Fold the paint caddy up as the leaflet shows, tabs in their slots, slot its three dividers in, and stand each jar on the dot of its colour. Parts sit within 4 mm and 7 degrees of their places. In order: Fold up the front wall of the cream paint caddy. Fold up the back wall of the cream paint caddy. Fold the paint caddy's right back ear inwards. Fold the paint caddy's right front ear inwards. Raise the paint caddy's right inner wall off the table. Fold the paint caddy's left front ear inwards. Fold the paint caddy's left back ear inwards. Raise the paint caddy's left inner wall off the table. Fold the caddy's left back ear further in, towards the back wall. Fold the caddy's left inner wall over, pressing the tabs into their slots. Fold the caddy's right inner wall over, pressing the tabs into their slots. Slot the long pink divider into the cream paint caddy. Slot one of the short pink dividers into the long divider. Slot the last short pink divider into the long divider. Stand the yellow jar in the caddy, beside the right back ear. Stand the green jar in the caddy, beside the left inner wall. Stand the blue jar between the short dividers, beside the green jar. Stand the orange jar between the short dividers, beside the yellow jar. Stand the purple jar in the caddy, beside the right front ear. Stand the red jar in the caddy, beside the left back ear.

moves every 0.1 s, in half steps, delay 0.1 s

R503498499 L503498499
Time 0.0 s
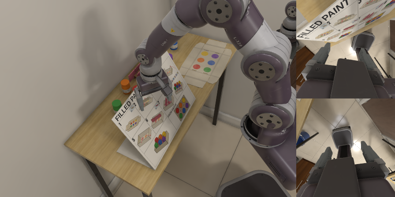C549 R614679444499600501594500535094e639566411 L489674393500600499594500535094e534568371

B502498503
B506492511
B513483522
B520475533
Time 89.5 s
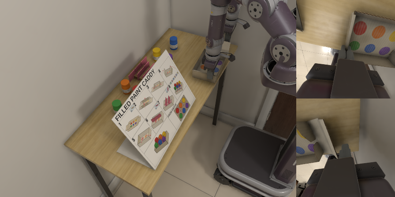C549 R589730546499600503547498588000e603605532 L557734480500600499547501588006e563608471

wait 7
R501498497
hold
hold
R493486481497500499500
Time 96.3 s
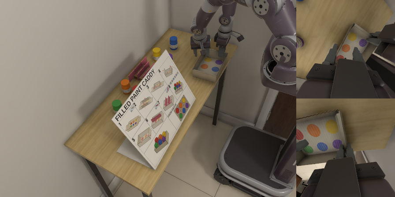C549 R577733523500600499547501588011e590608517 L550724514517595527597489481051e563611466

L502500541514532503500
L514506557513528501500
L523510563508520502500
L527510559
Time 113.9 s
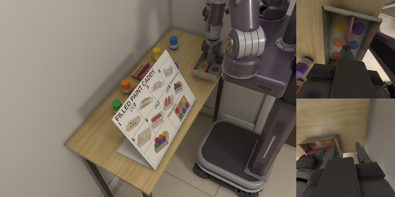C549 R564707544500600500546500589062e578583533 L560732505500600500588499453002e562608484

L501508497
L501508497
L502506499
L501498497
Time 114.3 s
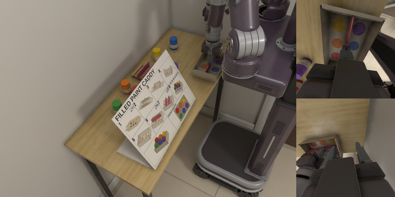C549 R564707544500600500546500589062e578583533 L560734505500600500588499453002e562610485

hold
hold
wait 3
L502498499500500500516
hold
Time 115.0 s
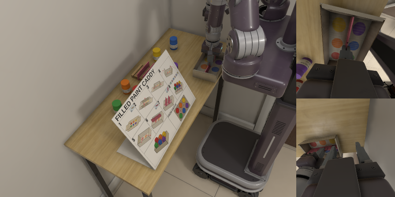C549 R564707544500600500546500589062e578583533 L560734505500600500588499453002e562609485

hold
hold
R501498497500500500497
R501500494500492500497 L501478497
R504502491499484498500 L498454497
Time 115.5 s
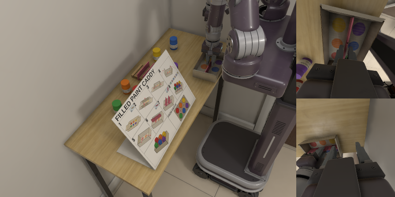C549 R564707544500600500546500589062e578583533 L560734505500600499588499453018e562609485

R506504487496474498500 L479442497
R507506484496466498500 L455444495
R506508482496464498494 L429458495500502500500
R507508481496464498491 L408474496
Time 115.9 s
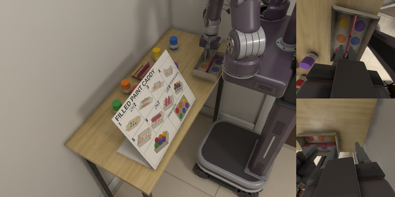C549 R565708542502600498529501596059e577584533 L556723505500600500588499453018e559600481

R507508484496464498500 L399482497501502502500
R507508484496464498496 L396484496499502503503
R508508483496464498500 L396488496499504503500
R508508483496466498497 L398492495
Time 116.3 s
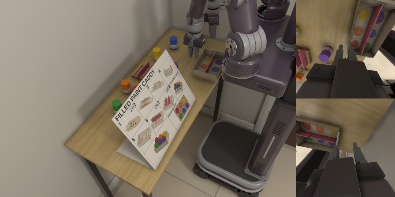C549 R566711539505600496502504600046e575586533 L535719505501600500588500452021e546598477

R507508484494466499500 L396496496501502502500
R507506484494464501496 L395502495
R505506485493464507500 L395508495499504503500
R504508483493466511497 L398512495
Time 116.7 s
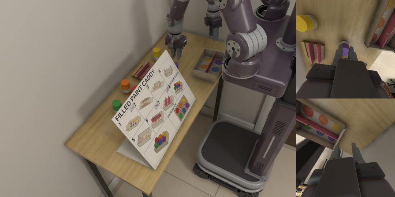C549 R568713536506600493472508596039e575588532 L510718504501600500586500450021e530602473

R504508483492468514500 L399514497
R504506483489468516497 L401514496501502502500
R504506483487470517500 L415512496
R501506483488470519497 L432510497501502502500
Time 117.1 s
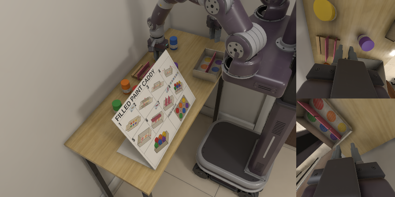C549 R568715532497599487449510585033e585592529 L488721503501600500585499448021e519611471

R501506483490470518500 L458506498
R503506482490470518497
R506506482488470519500e523518502
R506504482488468519497e515518509 Le498502501
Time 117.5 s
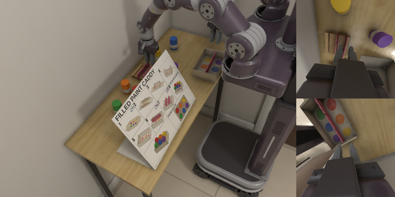C549 R568717529488597478430508571027e592596527 L481722503501600501585500448021e516614470

R504504483489470516500e510516513 Le497500502
R504504483489470516500
R504504483491474515500e500514519
R503504486492480514500e494510520
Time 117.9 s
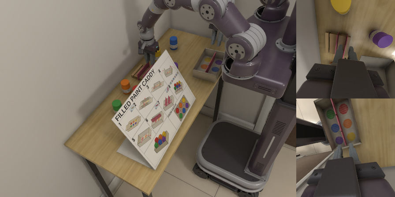C549 R569718526483593468416504555024e594599529 L481722503500600501585500448021e516614471

R502502492495488508500e495506515
R502500496
hold
hold
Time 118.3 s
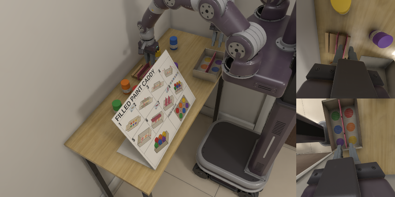C549 R569718525481591462411500546024e593600532 L481723503500600501585500448021e516613471

hold
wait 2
R497516492
R493534485 L501502497
R493542481e479536504 L502522499498502501500
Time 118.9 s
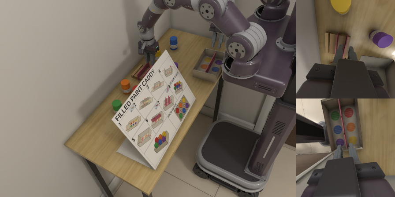C549 R568722523481591462411500546024e592603532 L481723503500600501585500448021e516614471

R493544481e477538505 L502542499e497520507
R492542484 L502548499
R495536484 L502544499
R497520488 L502526496
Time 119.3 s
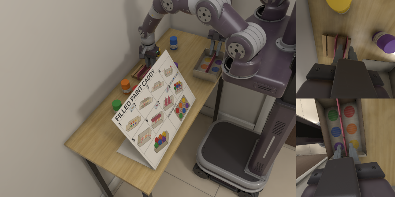C549 R566731520481591462411501546024e588610532 L481731503500600500585500447021e515619473

R501504494 L501506497
hold
R502498499501500502476 L502498499500500500479
hold
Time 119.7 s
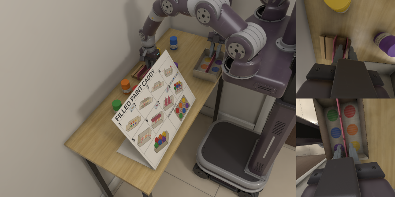C549 R566732519480591463411500546013e588613531 L481734503500600500585500447013e514622473

hold
hold
L502494499
L502472499
L502446499
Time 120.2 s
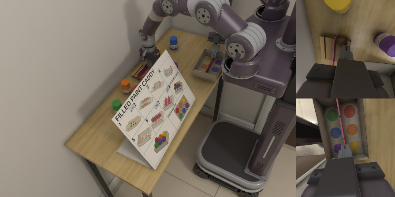C549 R566732519480591463411500546002e588613531 L481733503500600500585500447002e514622473

L506426499500498500500
L514422496500492500500
L531444497499480498500
L546472497499470498500
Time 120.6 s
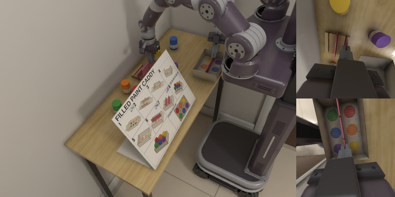C549 R566732519480591463411500546002e588613531 L482720503499600500586501449002e517610471

L553488498499464498500
L556492496499462498500
L556492498500464500500
L554492497500464500500
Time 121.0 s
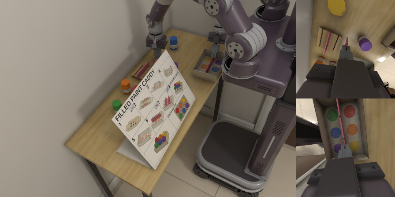C549 R566732519480591463411500546002e588613531 L493715503500600500596500473002e523603472

L554490497501464497500
L556492496501464497500
L554492497500464500500
L556494496500464500500
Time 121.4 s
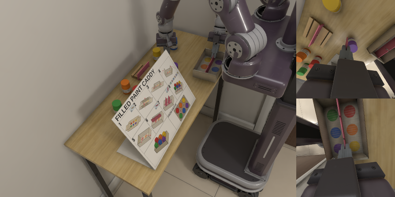C549 R566732519480591463411500546002e588613531 L505714503500600500600500500002e529598472

L556496498500462500500
L554500497499462498500
L554502497501464497500
L554504497502464499500
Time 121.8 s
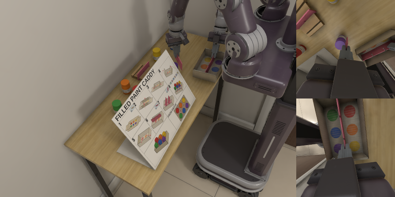C549 R566732519480591463411500546002e588613531 L517713502499600499596501528002e536595474

L556508496500464500500
L554510497500464500500
L554510497501462497500
L554510497501462497500
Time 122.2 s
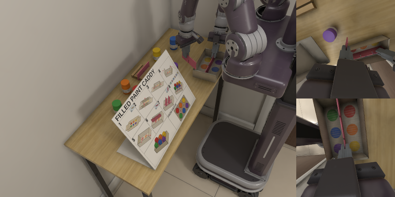C549 R566732519480591463411500546002e588613531 L529715502499600499585501553002e543594475

L554510497500464500500
L554512497500464500500
L554512497502462499500
L552510496502464499500
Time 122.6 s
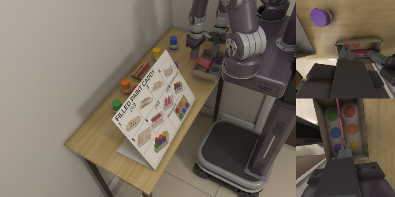C549 R566732519480591463411500546002e588613531 L542718502499600499564501577002e551595479

L545508496502470499500
L534506498502478499500
L518502498499488498500
L506498499499496498500
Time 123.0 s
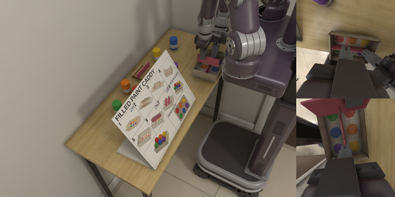C549 R566732519480591463411500546002e588613531 L550720502499600500548500587002e555596480

L501498497
hold
hold
hold
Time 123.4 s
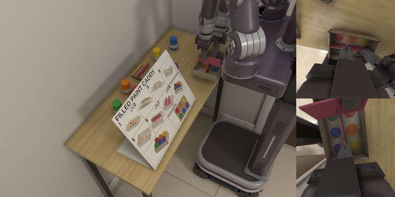C549 R566732519480591463411499546002e588613531 L550720502500600499547500588002e556596480

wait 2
L501500497503500501500
L501504497
L501506497
L501508497
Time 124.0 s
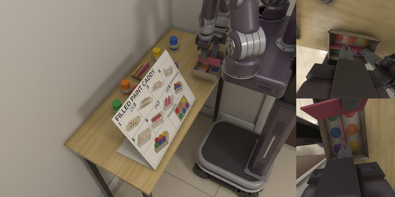C549 R566732519480591463411499546002e588613531 L550721502500600500547500588002e556597480

L501510497
L501510497
L499510498
L499510498
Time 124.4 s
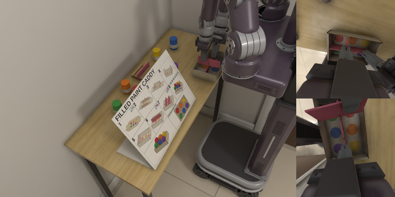C549 R566732519480591463411499546002e588613531 L550724501500600500547500588002e555599481

L501510497
L501510497
L502510499
L502510499
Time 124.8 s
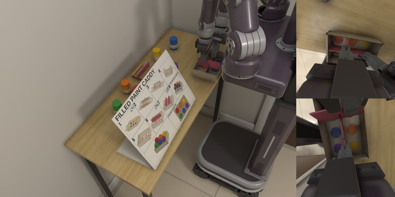C549 R566732519480591463411500546002e588613531 L550726501500600500547500588002e555601482

L501510497
L501508497
L499506498
L499506498
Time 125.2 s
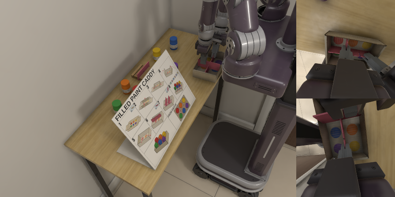C549 R566732519480591463411500546002e588613531 L550728501500600500547500588002e555603483

L501506497
L502506499
L502508499
L501510497
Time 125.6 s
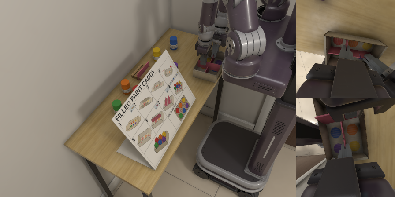C549 R566732519480591463411499546002e588613531 L550730502500600500547500588002e555604484

L501510497
L499510498
L499510498
L501508497
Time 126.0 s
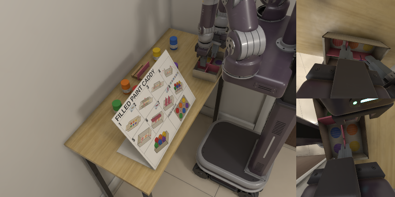C549 R566732519480591463411499546002e588613531 L550732502500600500547500588002e554606485

L501508497
L501508497
L499506498
L499504498
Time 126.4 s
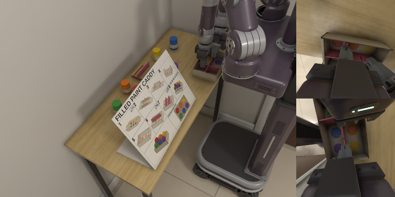C549 R566732519480591463411499546002e588613531 L550734501500600500547500588002e554608485

L501504497
L501506497
L501508497
R499498498500500500500 L501498497
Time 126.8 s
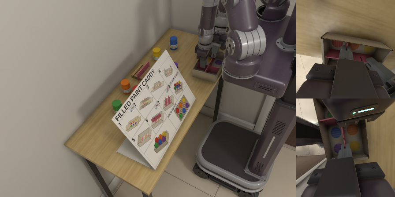C549 R566732519480591463412499547002e588613531 L550734502500600500547500588002e554609486

hold
hold
hold
hold
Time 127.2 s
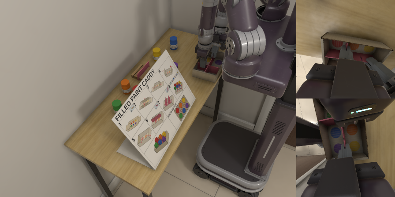C549 R566732520480591463412499547002e588613531 L550734501500600500547500588002e554609485

hold
R502500499500500500518 L502500499500500500516
hold
R501498497 L499498498
hold
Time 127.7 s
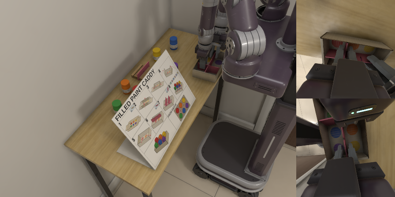C549 R566733520480591463412499547020e588613531 L550735502500600500547500588018e554609486

R502490499 L501488497
R505468504 L502462496
R505444508 L493444497500496500500
R508428514503504498500 L471444495500484500500
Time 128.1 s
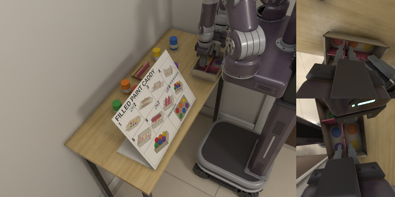C549 R567728520480591463412499547020e589610531 L550729502500600500547500588018e555605484

R509434518505510492505 L449454494500474500500
R507460522508516486500 L435470494500466500500
R504482526512522481507 L427484493500462500500
R505490527513526480500 L423488494498462501500
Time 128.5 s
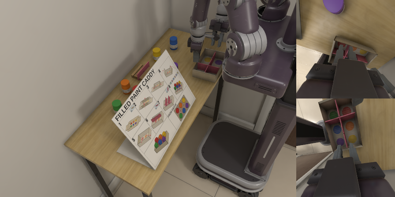C549 R568717525483594469416503555029e591597530 L539721501500600501527499596018e548598479

R509492525513526480504 L425488493498462501500
R510492524513526480500 L426488494501462502500
R510490524513526480504 L425488493501462502500
R509490525513526480500 L425490493500462500500
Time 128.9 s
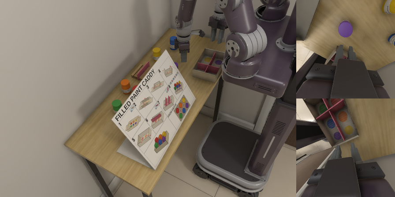C549 R570715531492598481430508571037e587592531 L522719500500600501499499600018e538597475

R509490525514526482504 L426492494500462500503
R510490527513528483500 L427496493498462501500
R510488527512530485505 L426498494499462503500
R508488528510532489500 L427502493501462502500
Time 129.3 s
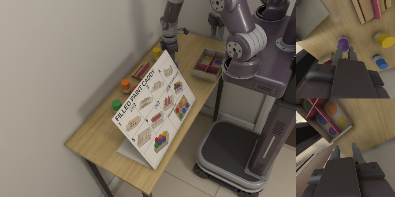C549 R572713537503599490448510585046e578588536 L506718498500600500470500595021e529599472

R507490526508534495505 L427504493500462500500
R507490526508534497500 L426508492500462500500
R507488526507534500504 L427508493499462503500
R508490528507534503500 L426508494499462503500
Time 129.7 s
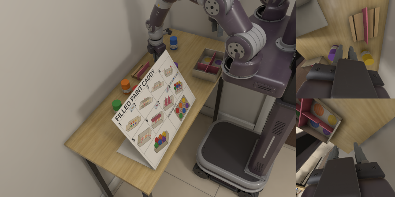C549 R573711543505600495471506595055e574585542 L490719497501600500444500583021e520604469

R506490529507534503505 L427510493501462502500
R505488527507536503500 L427510493501462502500
R506488525507532503503 L431508496501464502500
R504492518504524502500 L443506496501472502500
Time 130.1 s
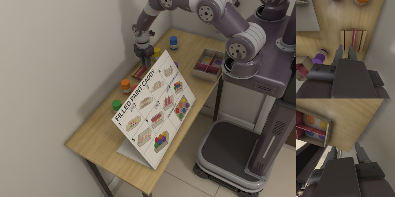C549 R574708550501600499497501600063e578582545 L474721496500600500423500563021e512612467

R503494512503518501500 L460504497501480502500
R503498505 L483500499500490500500
R504500500500502500500
L502498499
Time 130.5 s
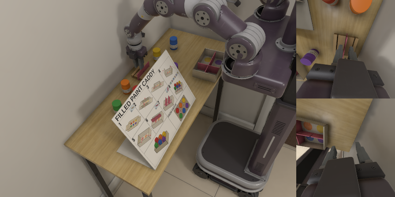C549 R575707553500600500508500600062e580581546 L466723496500600500415500553021e508617466

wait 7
R502500496
hold
hold
L501520497
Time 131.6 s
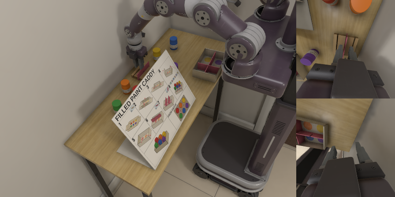C549 R575707552500600500508500600062e581581546 L466723496500600500415500553021e508617466

L501544497500498500500
L501552497
L499544498501500502500
L502526499
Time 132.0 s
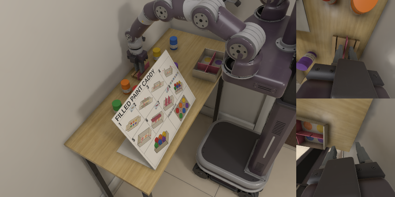C549 R575707552500600500507500600062e581581546 L466731496500600500415500553021e507626467

hold
hold
L501498497500500500479
L501498497
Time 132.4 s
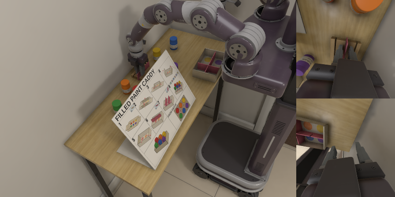C549 R575707552500600500507500600062e581581546 L466734496500600500415500553019e507627467

hold
hold
L502494499
L502472499
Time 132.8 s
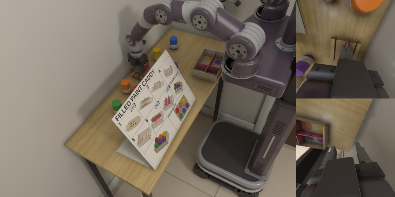C549 R575707552500600500507500600062e581581546 L466734496500600500415500553002e507627467

L502446499
L507426500500502500500
L519424500500508500500
L544450506500520500500
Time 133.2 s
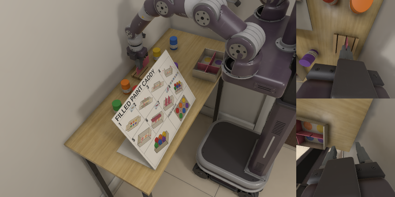C549 R575707552500600500508500600062e581581546 L467722496499600500416499554002e508618466

L568482511499530498500
L578498515499536498500
L579500517500536500500
L579502514500536500500
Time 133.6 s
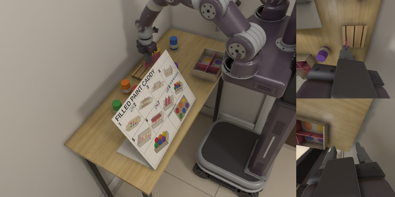C549 R575708552500600500508500600062e580581546 L481718499499600500430499572002e515608468

L579502514499538498500
L579502514499538498500
L579502514500536500500
L579500514502536499500
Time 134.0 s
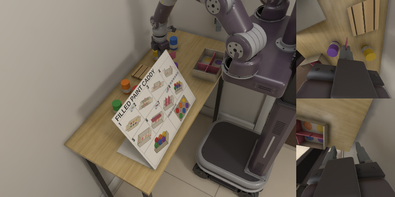C549 R575708552500600500507500600062e580581546 L498718502499600500453500588002e524603472

L579500514501536497500
L578500515499536498500
L578502515500536500500
L578502515500538500500
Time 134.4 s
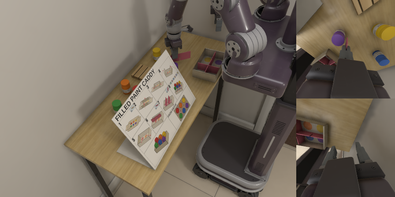C549 R575708552500600500508500600062e580581546 L517719507499600500482500598002e536600477

L579502514499538498500
L579500514501536497500
L579500514502536499500
L578502515502536499500
